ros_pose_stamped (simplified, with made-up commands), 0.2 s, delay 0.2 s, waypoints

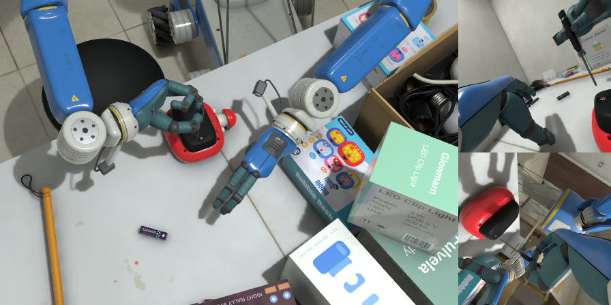R 526 -304 150, 37 90 -21, -93 37 -3, 0, tips 18 36 107, 20 53 108, 7 45 63. L 635 -289 49, 21 -62 -76, -65 49 -58, 85, tips 15 3 124, 21 -97 125, 4 -97 125. Base. Camera 1125 -508 1289, -41 17 -90, 29 96 6
right_pose: {position: {x: 0.5258, y: -0.3040, z: 0.1497}, orientation: {x: -0.443, y: 0.639, z: 0.341, w: 0.529}}
right_gripper: {position: 0.0000}
right_thumb: {thumb_x: 0.0180, thumb_y: 0.0361, thumb_z: 0.1070}
right_index: {index_x: 0.0200, index_y: 0.0534, index_z: 0.1079}
right_middle: {middle_x: 0.0067, middle_y: 0.0453, middle_z: 0.0630}
left_pose: {position: {x: 0.6350, y: -0.2893, z: 0.0494}, orientation: {x: 0.369, y: -0.862, z: 0.347, w: 0.028}}
left_gripper: {position: 0.0847}
left_thumb: {thumb_x: 0.0152, thumb_y: 0.0031, thumb_z: 0.1243}
left_index: {index_x: 0.0211, index_y: -0.0965, index_z: 0.1254}
left_middle: {middle_x: 0.0042, middle_y: -0.0968, middle_z: 0.1252}
base: {forward: 0.0000, left: 0.0000, turn_left: 0.000}

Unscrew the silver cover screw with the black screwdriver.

right_pose: {position: {x: 0.5276, y: -0.3056, z: 0.1506}, orientation: {x: -0.233, y: 0.737, z: 0.171, w: 0.611}}
right_thumb: {thumb_x: 0.0182, thumb_y: 0.0410, thumb_z: 0.1052}
right_index: {index_x: 0.0203, index_y: 0.0484, index_z: 0.1038}
left_pose: {position: {x: 0.6346, y: -0.2896, z: 0.0496}, orientation: {x: 0.369, y: -0.862, z: 0.347, w: 0.027}}
